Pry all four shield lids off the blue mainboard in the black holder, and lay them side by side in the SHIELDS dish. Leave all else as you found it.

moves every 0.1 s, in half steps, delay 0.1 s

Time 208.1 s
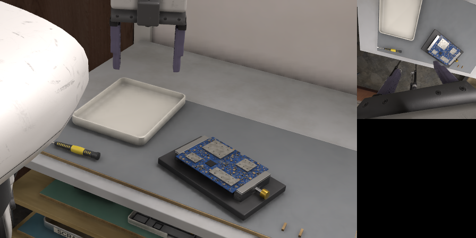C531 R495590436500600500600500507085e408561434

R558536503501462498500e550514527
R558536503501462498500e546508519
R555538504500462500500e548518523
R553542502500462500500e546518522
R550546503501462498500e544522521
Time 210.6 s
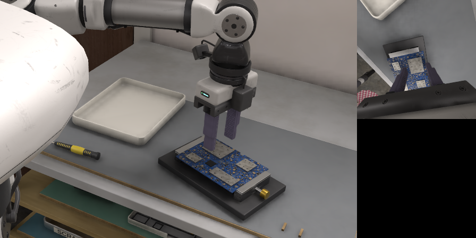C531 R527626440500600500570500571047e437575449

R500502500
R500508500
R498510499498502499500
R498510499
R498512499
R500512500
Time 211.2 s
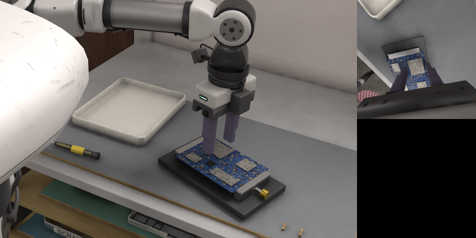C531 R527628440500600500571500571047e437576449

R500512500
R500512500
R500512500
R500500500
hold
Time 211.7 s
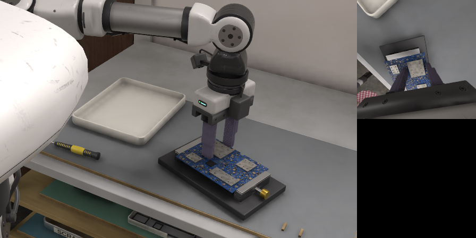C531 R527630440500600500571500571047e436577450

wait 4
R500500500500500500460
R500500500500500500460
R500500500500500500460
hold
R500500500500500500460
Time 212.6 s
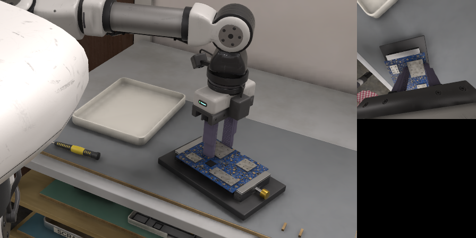C531 R527630440500600500571500571038e436577450

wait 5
R500496500
R500490500
R500484500
R500484500
R500482500
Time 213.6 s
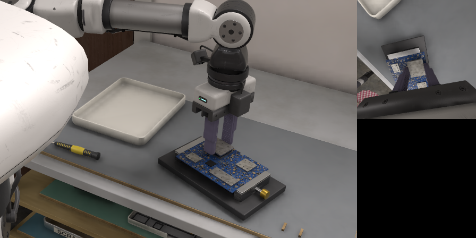C531 R527628440500600500571500571037e436576449

R500482500
R500488500
hold
hold
hold
R485498516500496500500
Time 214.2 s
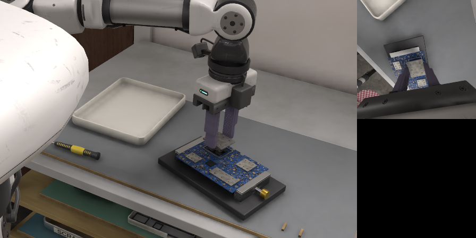C531 R527625440500600500571500571037e437575449

R471496536500490500500
R454494555500486500500
R442496571502484501500
R436498579500482500500
R434498578500482500500
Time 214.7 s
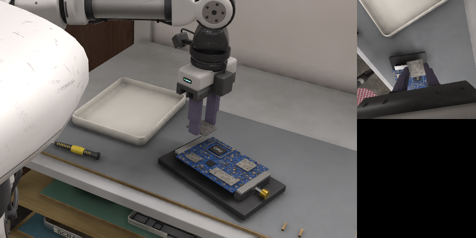C531 R518624451500600500564500577037e427576448

R434502578500484500500
R434504578502484501500
R434510578502482501500
R438514576500482500500
R446520565500484500500
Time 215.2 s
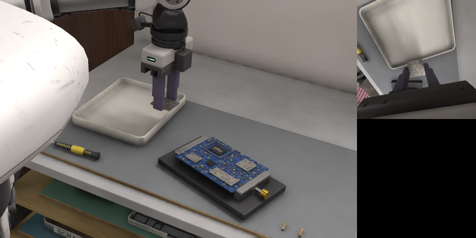C531 R500625472500600500550500586037e413578446

R459524552502488501500
R474520531502492501500
R488514516500496500500
R495506506
hold
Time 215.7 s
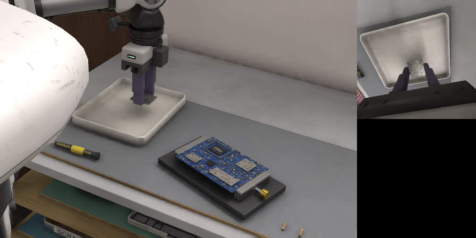C531 R490630484500600500542500591037e408582445

hold
hold
R501504498
R501508498
R500510500
R500512500500502500500
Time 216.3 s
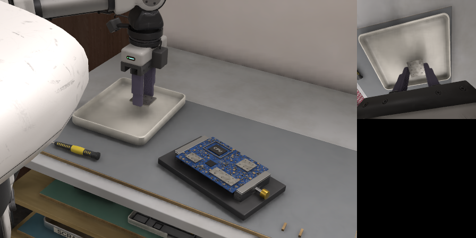C531 R490631484500600500542500591037e408582445

R500512500
R500512500
R500512500
R500512500
R500510500
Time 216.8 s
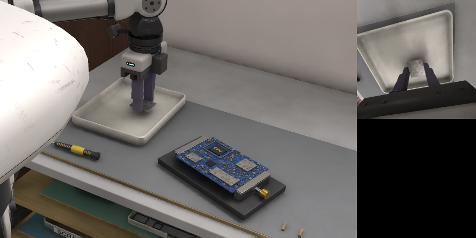C531 R490634484500600500542500591037e408584445

R500510500500502500500
R500512500
R500512500
R500512500
R498512499
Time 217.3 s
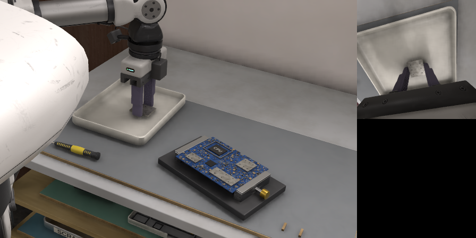C531 R490637484500600500543500590037e408585446

R500512500
R500500500
hold
hold
hold
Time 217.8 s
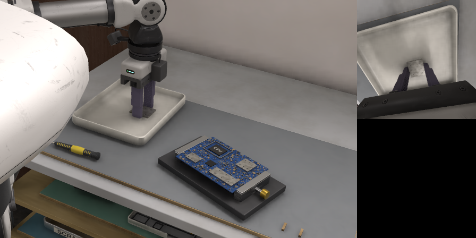C531 R490638484500600500543500590037e408586446

hold
hold
R500500500500500500510
R500500500500500500506
hold
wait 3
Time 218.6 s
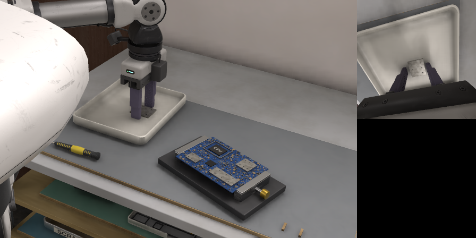C531 R490638484500600500543500590047e408586446

hold
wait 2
R504482495
R508464486500500500484
R522454461500504500500
R537454438500510500500
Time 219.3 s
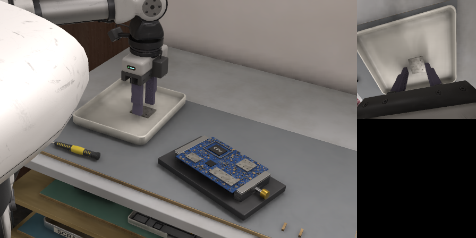C531 R491634483500600500543500590043e408584445

R547462420500514500500
R551472416500514500500
R552480414500514500500
R553486412500514500500
R553490410500512500500
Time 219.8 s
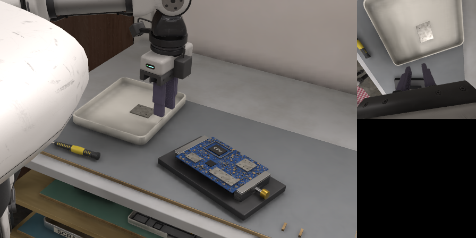C531 R503625463500600500553500585027e414577445

R553492410499512502500
R553494412497514500500
R553498412498514499500
R553502412498512499500e565518516
R552504414500512500500e572524517
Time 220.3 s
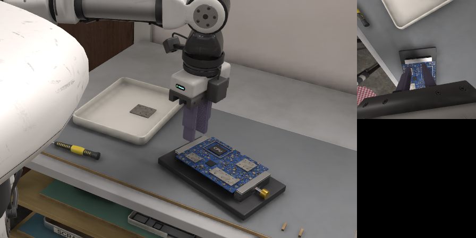C531 R517623438500600500563500578027e427573447

R545510426500512500500
R534512441500510500500
R522512464498506499500
R510512483498504499500
hold
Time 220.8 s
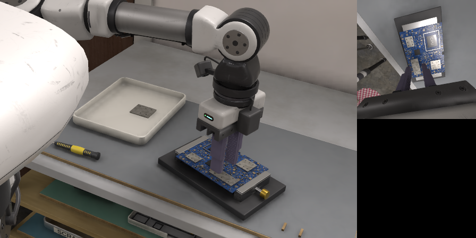C531 R528625421500600500570500571027e442576449

R501502498
hold
hold
R498508499
R500514497
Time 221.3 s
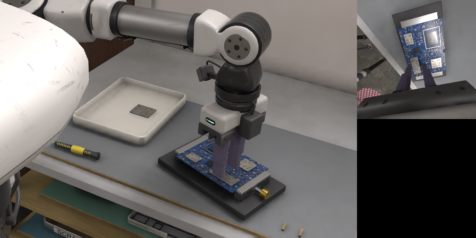C531 R529626420500600500571500571027e443576449

R500516497
R500514500
R500510500
R500506500
hold
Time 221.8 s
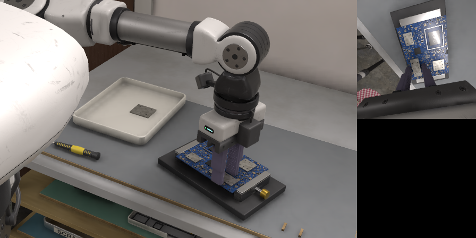C531 R528630420500600500571500571027e443578450

hold
R500502500500500500472
hold
hold
hold
hold
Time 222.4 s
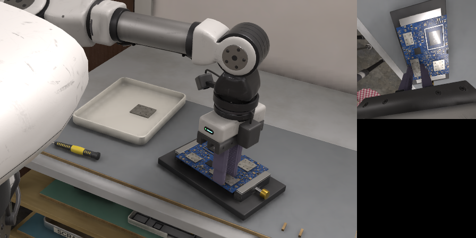C531 R528630420500600500571500571019e443578450

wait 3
R500496500
R500490500
R500484500
R500482500
R502482501
R500482500
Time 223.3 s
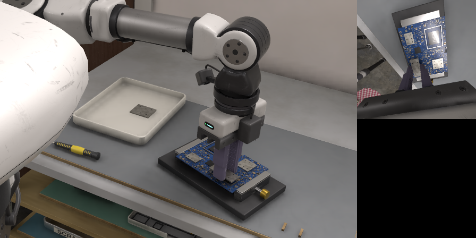C531 R528627420500600500571500571019e443577449

R500488500
hold
R500500500
hold
R498500503
R486498515500496500500
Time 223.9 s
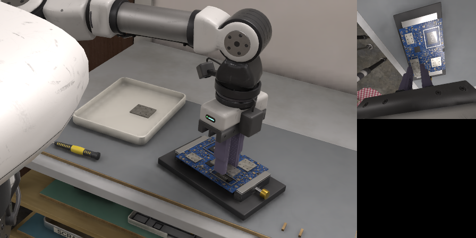C531 R529625420500600500571500571019e443575449

R472498534500492500500
R455496556500488500500
R443496572500486500500
R436496579500486500500
R434498581502486501500
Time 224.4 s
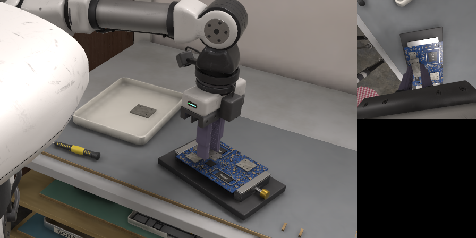C531 R520624431500600500565500576019e431577449

R436500579502486501500
R437502580500486500500
R436502582500486500500
R436506579502486501500
R436510579502486501500
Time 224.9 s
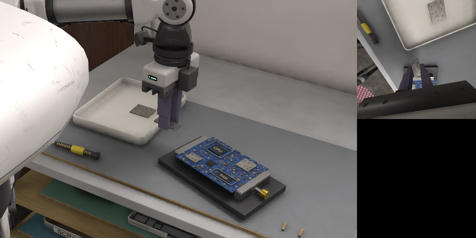C531 R502624453500600500554500584019e412581446

R438514576500488500500
R448520566500488500500
R459522552502490501500
R475518534502492501500
R487512518
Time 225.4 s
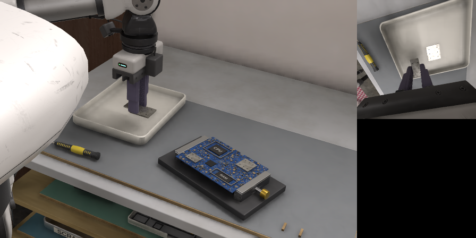C531 R487628471500600500544500590019e402585443

R495506506
hold
hold
hold
R501516498
R501530498
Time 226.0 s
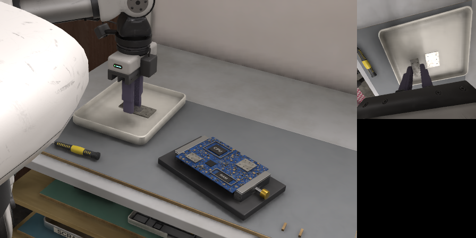C531 R485630473500600500543500590019e401586443

R502532501
R500528500
R500518500
R500510500
hold
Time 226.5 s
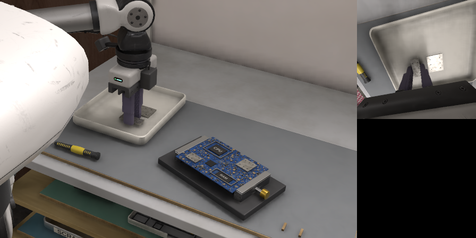C531 R485637473500600500543500590019e400590443

hold
hold
R500500500498500499510
R500500500498500499507
R500500500500500500500
hold
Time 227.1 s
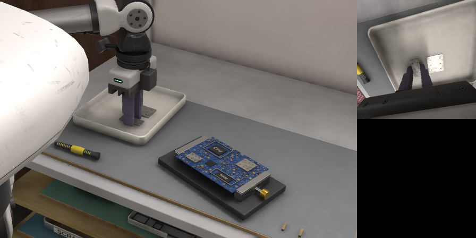C531 R485638473500600500543500590019e400590443

hold
hold
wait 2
R502484497
R509466492500500500509
R531456476500506500500
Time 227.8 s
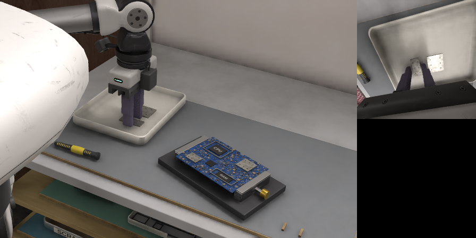C531 R485636473500600500543500590026e400589443

R552454457500510500500
R566462445500512500500
R572472441500514500500
R574482438500514500500
R575486436500514500500
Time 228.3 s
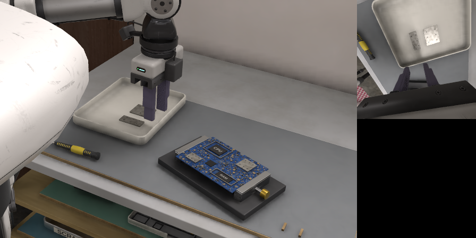C531 R499626462500600500551500586035e411583446

R574488438500514500500
R574490438500512500500
R575494436498512499500
R575498436498514499500
R574502438500514500500
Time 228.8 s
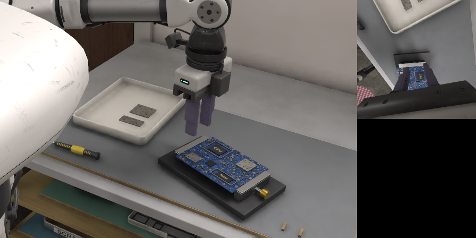C531 R520623445500600500561500579035e430578449

R573506440500512500500
R564510448500512500500
R550512460500510500500
R531512476498506499500
R514510488500504497500
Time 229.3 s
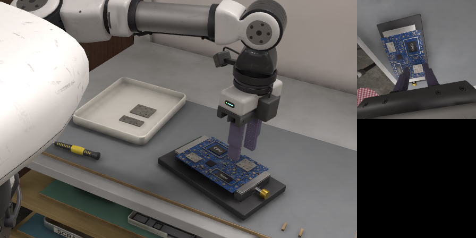C531 R537625430499600500569500572035e449577449

R504506495
hold
R500500500
hold
R499502502
R500512500
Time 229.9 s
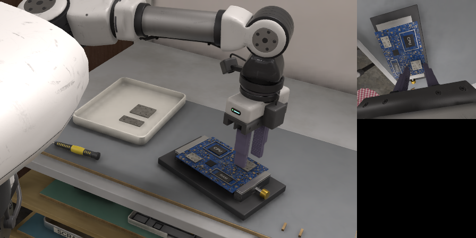C531 R539626428500600500571500571035e451578449

R500520500
R500520500
R500512500
R500506500
hold
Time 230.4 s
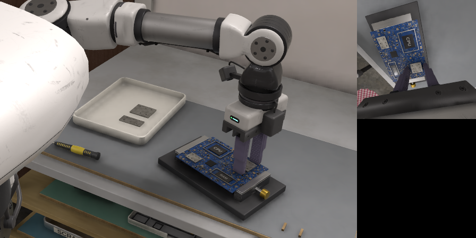C531 R539630429500600500571500571035e451580450

hold
R500500500500500500465
hold
hold
hold
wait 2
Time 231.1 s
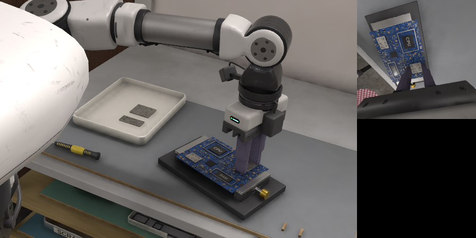C531 R539630429500600500571500571026e451580450

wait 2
R500496500
R500490500
R500484500
R500482500
R500482500
R500482500
R500488500
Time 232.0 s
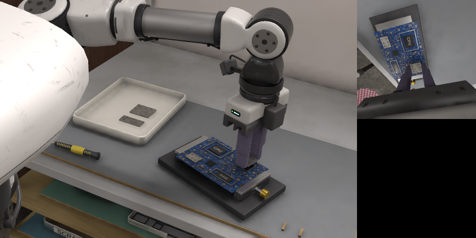C531 R539626429500600500571500571026e451578450

hold
hold
R484498515500496500500
R465498534500492500500
R444496555500490500500
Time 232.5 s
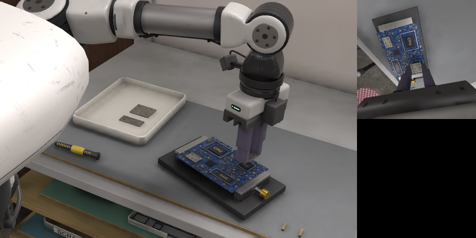C531 R538625430500600500570500572026e450578449

R431496568499488502500
R425496576499488502500
R424498575502488501500
R424500575502488501500
R424500575500488500500
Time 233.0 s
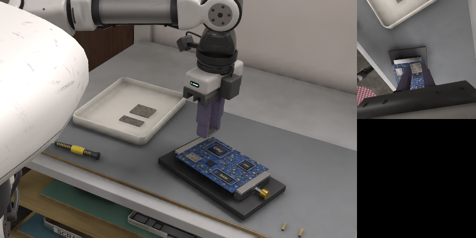C531 R520624447500600500562500578026e430579450

R422500577500488500500
R422502577502488501500
R424506575502488501500
R424508575499488502500
R425510576499488502500
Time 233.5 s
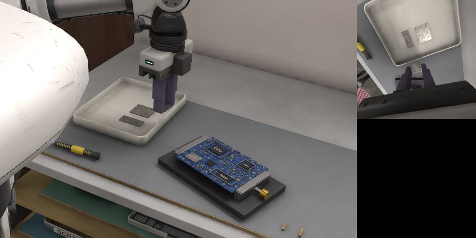C531 R499624468500600500553500585026e412582447

R428514573500488500500
R436518562502488501500
R450520550502490501500
R469518532
R485512516501498498500
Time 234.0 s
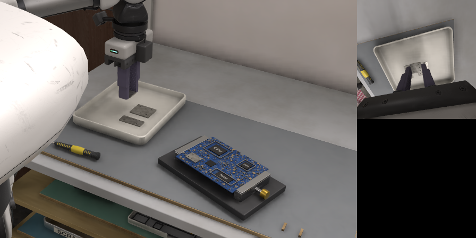C531 R481628485499600500544501590026e402586444

R492506507
hold
hold
hold
hold
R502514501
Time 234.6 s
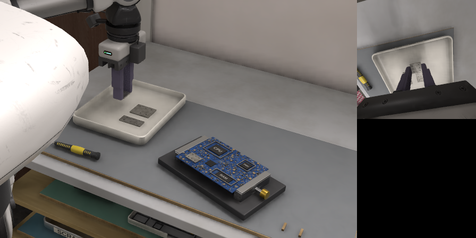C531 R479630488500600500543500590026e401587443

R503528500
R503534500
R500528500
R500518500
R500510500
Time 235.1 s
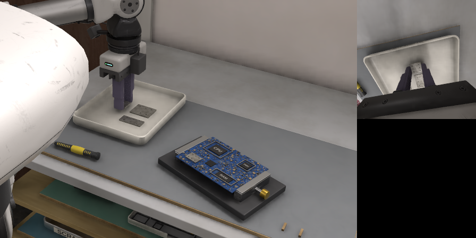C531 R479637488500600500543500590026e400590444

hold
hold
hold
R500500500499500502510
R500500500499500502507
R500500500500500500500
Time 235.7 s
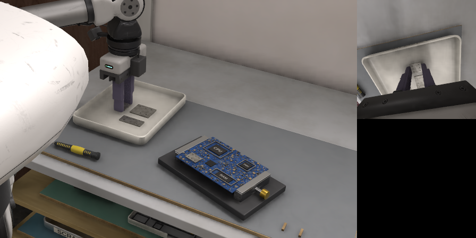C531 R479638488500600500543500590026e400591444

hold
hold
hold
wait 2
R504482495
R508462486500500500492
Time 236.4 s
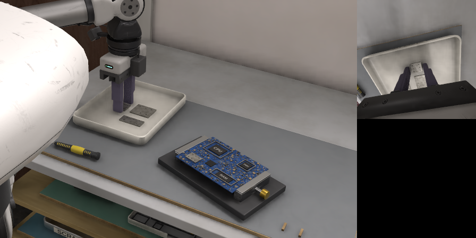C531 R479637488500600500543500590033e400591444

R524452461500506500500
R542452437500514500500
R554462421500516500500
R558472413500516500500
R560480410500514500500
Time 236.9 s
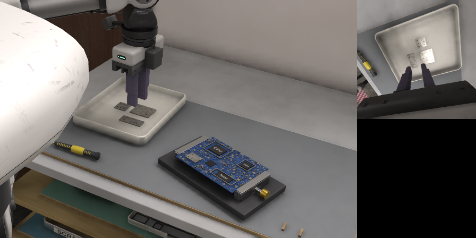C531 R489626473500600500551500586025e404585444

R560486410500514500500
R560490410498516499500
R560494410497516500500
R561500408497516500500
R559504412500516500500
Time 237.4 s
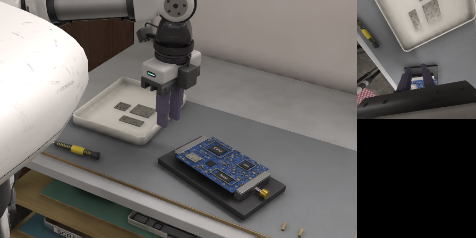C531 R505623449499600500563500578025e414580446

R551508426500514500500
R539512442498512499500
R525514464
R513512482498504499500
R505506494500502500500
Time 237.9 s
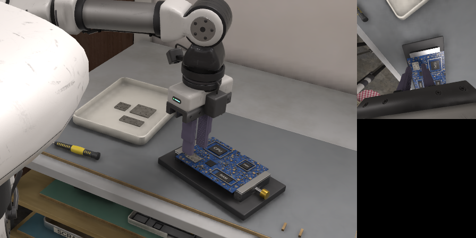C531 R516626433500600500570500571025e427578449

hold
hold
hold
R498508499
R497516498
R498516499
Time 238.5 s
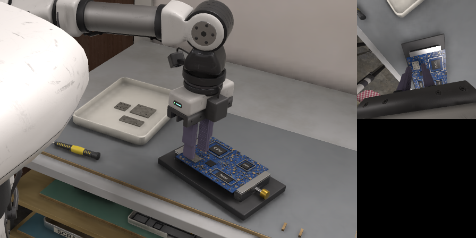C531 R516627432500600500571500571025e428579449

R501514498
R501510498
R500506500
hold
R500502500
